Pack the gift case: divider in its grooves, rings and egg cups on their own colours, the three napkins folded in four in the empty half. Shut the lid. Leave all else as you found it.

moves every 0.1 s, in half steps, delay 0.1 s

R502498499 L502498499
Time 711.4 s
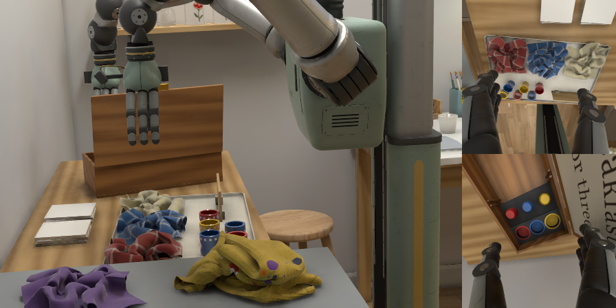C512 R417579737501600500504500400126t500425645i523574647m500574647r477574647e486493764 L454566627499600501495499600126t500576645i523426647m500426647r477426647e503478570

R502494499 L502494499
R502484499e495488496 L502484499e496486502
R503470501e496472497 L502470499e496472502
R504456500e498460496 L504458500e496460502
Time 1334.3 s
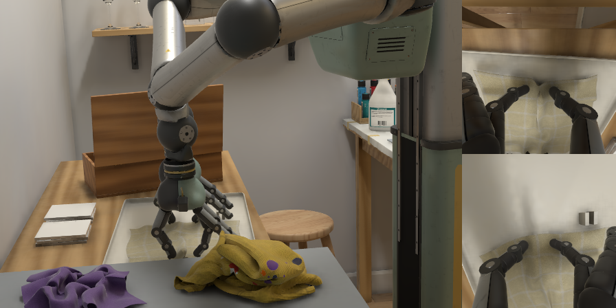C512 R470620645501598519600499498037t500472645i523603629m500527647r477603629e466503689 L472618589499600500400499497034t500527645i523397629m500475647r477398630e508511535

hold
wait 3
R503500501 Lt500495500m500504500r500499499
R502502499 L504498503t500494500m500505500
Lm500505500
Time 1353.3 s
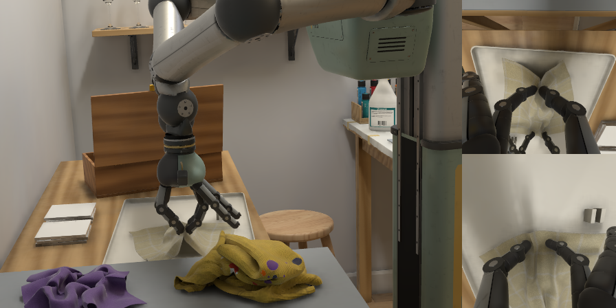C512 R470621642500599512600500505023t500477645i523603629m500518647r477603629e466504692 L473607590499600500400499497001t500508644i523402634m500490646r477398630e508505534

Rt500490500m500498501
Rm500498501
Rt500497499m500498501
Rt500503499
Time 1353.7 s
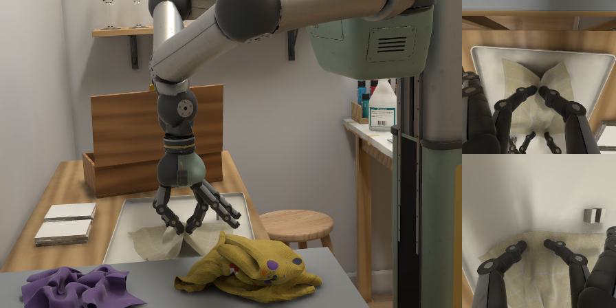C512 R470621642500599512600499505028t500470645i523603629m500515646r477603629e466504692 L472607590499600500400499497001t500508644i523402634m500490646r477398630e508505534

Rt500509499
Rt500510500
Rt500505500
Rt500502501
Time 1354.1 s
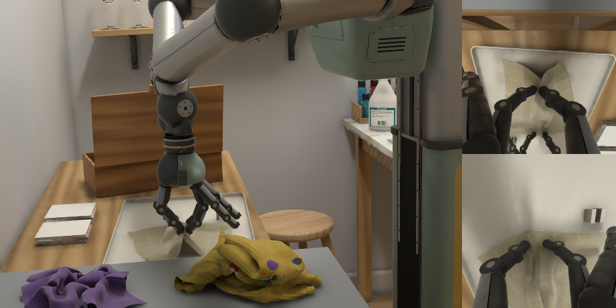C512 R470621642500599512600499505019t500477644i523603629m500514646r477603629e466504692 L473607590499600500400499497001t500508644i523402634m500490646r477398630e508505534

Rt500500501m500500501
Rt500505502m500499501
Rt500506502m500498501
Rt500506502
Rt500507501m500498500
Rt500508500
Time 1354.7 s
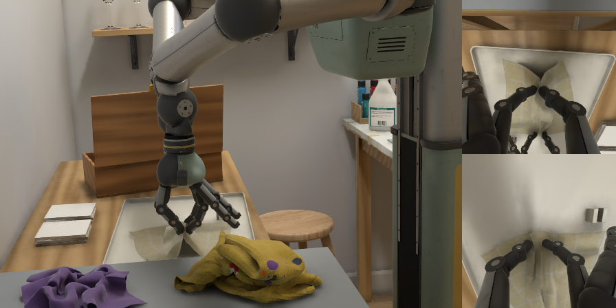C512 R469621642499599512600500505014t500481646i523603629m500512647r477603629e466503692 L472607590499600500400499497001t500508644i523402633m500490646r477398630e508505534

Rt500508499
hold
hold
Rt500504500
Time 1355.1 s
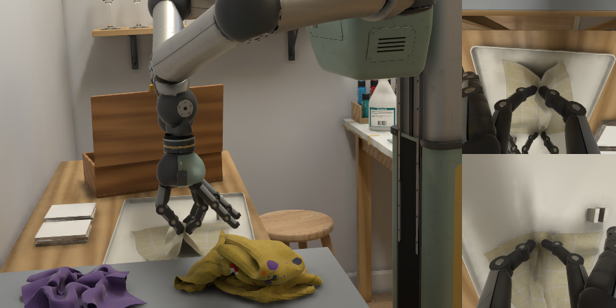C512 R469621642499599512600501505008t500486646i523603629m500511647r477603629e466503692 L472607590499600500400499497001t500508644i523402633m500490646r477398630e508505534

hold
Rt500503500
hold
hold
hold
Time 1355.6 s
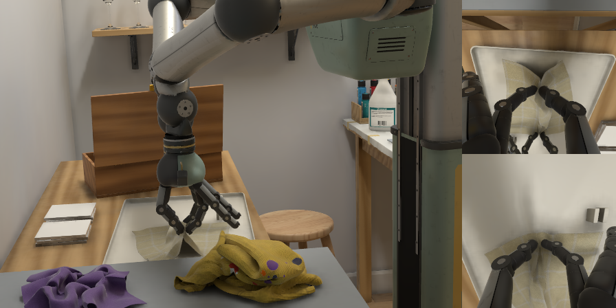C512 R469621642499599512600501505005t500489646i523603629m500511647r477603629e466503692 L472607590499600500400499497001t500508644i523402633m500490646r477398630e508505534

hold
Rm500492498
Rm500493497
hold
hold
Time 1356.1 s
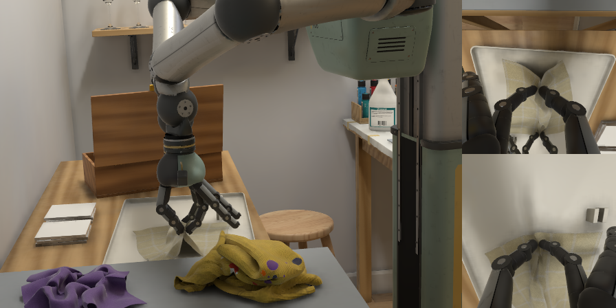C512 R469621642499599512600500505000t500489646i523603629m500507645r477603629e466503692 L473607590499600500400499497001t500508644i523402633m500490646r477398630e508505534

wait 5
R506506503
R506504503
R506498503t500503500
R506494503t500505499
R504488503t500505499
R501486502
